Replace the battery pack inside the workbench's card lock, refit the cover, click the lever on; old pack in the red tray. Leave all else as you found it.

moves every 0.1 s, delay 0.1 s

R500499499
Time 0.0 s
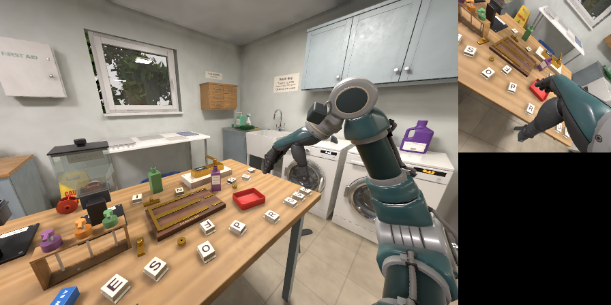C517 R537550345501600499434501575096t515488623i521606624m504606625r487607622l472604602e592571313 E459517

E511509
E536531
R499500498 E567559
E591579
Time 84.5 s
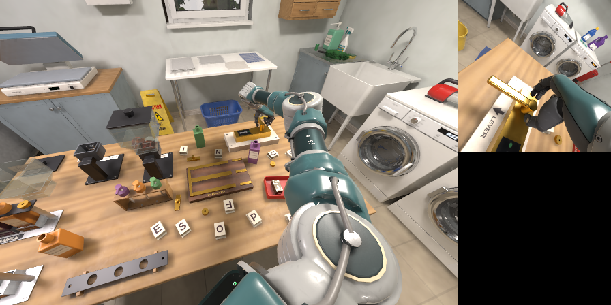C547 R545635424498600501597501526040t515519624i523574625m506575625r490541566l478539559e548566339 E459547

R500507497
R500502497
hold
hold
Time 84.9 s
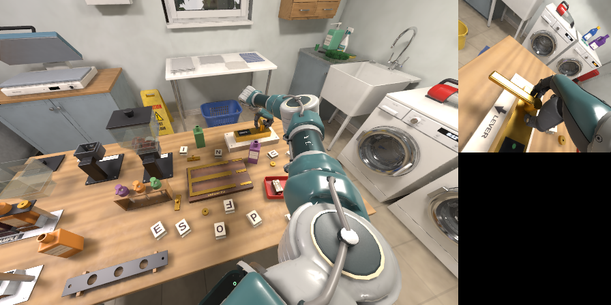C547 R545637424498600502597501526040t515519624i523574625m506575625r490541566l478539559e548567339 E459547

hold
Rt500502500i500498500m500497500
Rt500508500i500492500m500491500
Rt500512500i500489500m500488500
Rt500511500i500488500m500488500
Rt500510500m500494500
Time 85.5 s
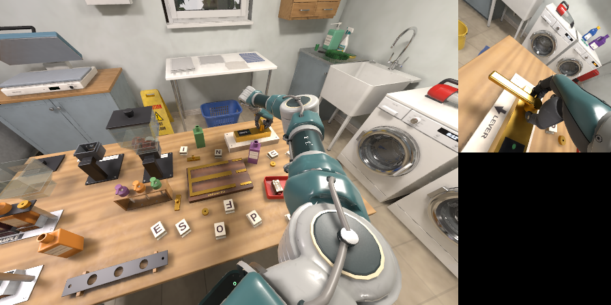C547 R545637424498600502597501526021t515528625i524564626m506564626r490541566l478539559e548567339 E459547

Rt500499500i500499500m500498499
Rt501511496i499496498m500494496r500500499l501500499
Rt502523491i498490496m499488494r500500497l501500497
Rt503532486i498485494m499484492
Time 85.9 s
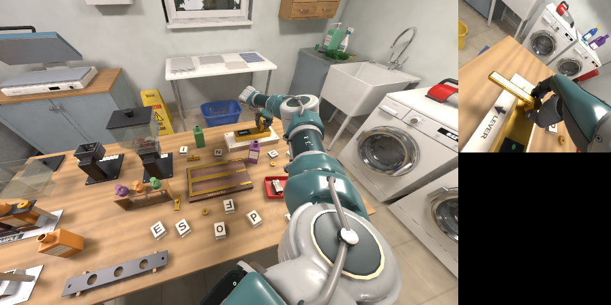C547 R545637424498600501597501526019t515529624i524563625m506563625r490541565l479539558e547567339 E459547

R500496498t503530487m499484493r500500497
R500495498t502523492i498489496m500487495r500500497l501501498
Rt502522492l501501498
R500495498t502525490i498488496m500486494r500500497l500500498
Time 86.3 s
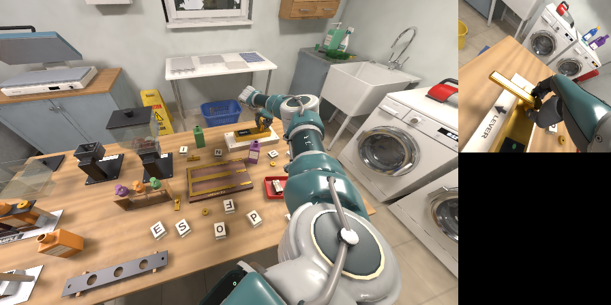C547 R545637424498600501597501526018t515530624i523562625m506563625r490541561l479540555e548567339 E459547

Rt503529488i498486495m500485493l500500498
Rt503530488m500484493r500501497l500500498
Rt502523492i498489497m500488495r500500498
R500497498t500508498i499496499m500496499r500500501l500500501
R500498498t500499500i500501500m499500500
Rt500499500i500502500m500501500
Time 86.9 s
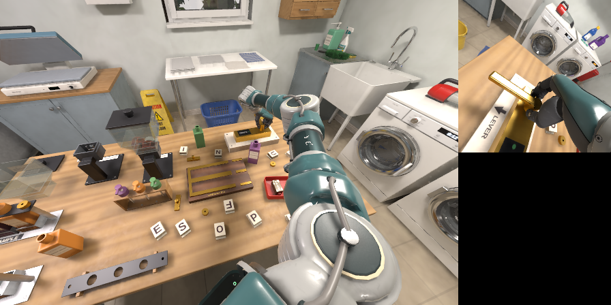C547 R545637424498600502597501526020t515529624i524563625m506564626r490541559l478540554e548567339 E459547

Rt500499500i500502500m500502500
Rt500498500i500502500m500502500
R500497498t500495500i500505500m500506500r500500501l501500501
R500486498t500489500i500511500m500511499r500500502l500500502
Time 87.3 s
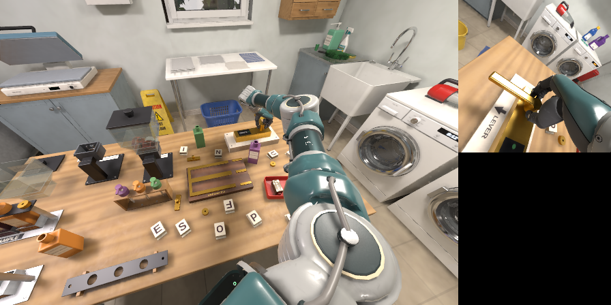C547 R545636424498600502597501526028t515525624i524567625m506569626r490541560l479540555e547567339 E459547

R500473497t500485500i500516500m500515499r500499503l500500503
R499460494t500483500i500519500m500517499r500499503
R498453489t500486500i500514500m500514500r500499503
R497454481l500500502
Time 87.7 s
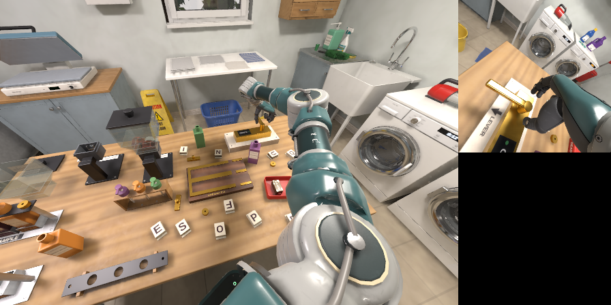C547 R544622423498600502597501526063t515508625i524586625m506586625r490540564l478540557e553560338 E459547

R495461473i500503500r500500502
R496471473
R496480478500500500500r500501501l501499501
R498490487
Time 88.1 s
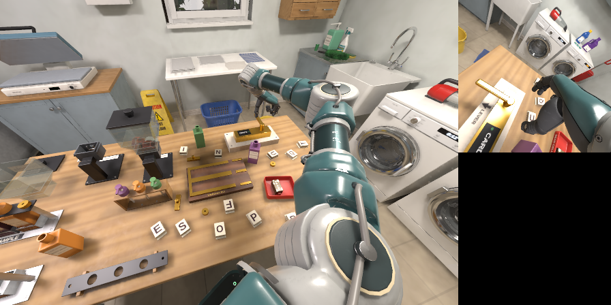C547 R543610413498600502597502526070t515504624i524589625m506589625r490540566l478540559e563556334 E459547

hold
hold
hold
hold
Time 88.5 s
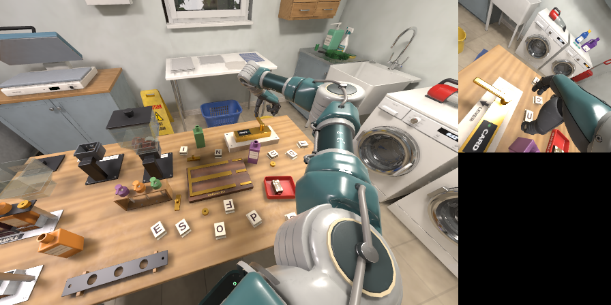C547 R542609412498600501597502526070t515504624i524589625m506589625r490540566l479539560e563556334 E459547

hold
hold
R500500499
hold
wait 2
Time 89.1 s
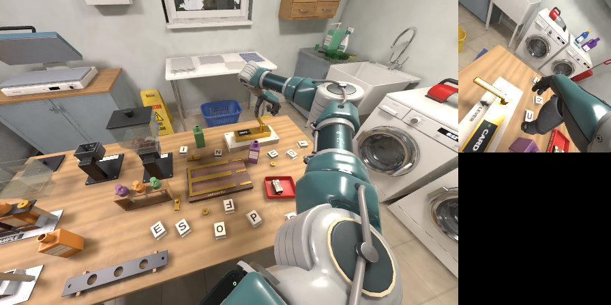C547 R543609412498600501597502526070t515504624i524589625m506589625r490540566l479539560e563556334 E459547

hold
hold
hold
hold
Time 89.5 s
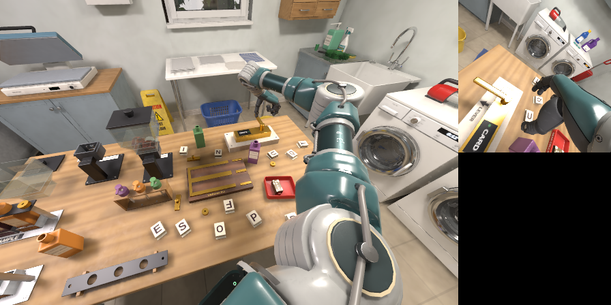C547 R542609412498600501597502526070t515504624i524589625m506589625r490540566l479539560e563556334 E459547

hold
hold
hold
hold
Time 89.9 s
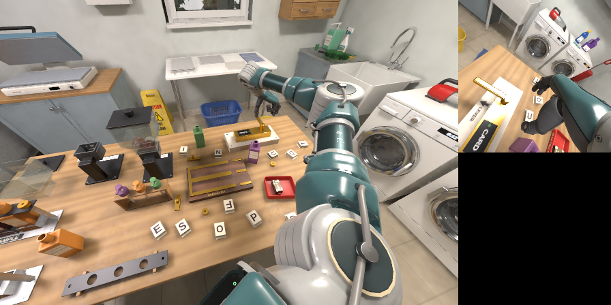C547 R542609412498600501597502526070t515504624i524589625m506589625r490540566l479539560e563556334 E459547

done
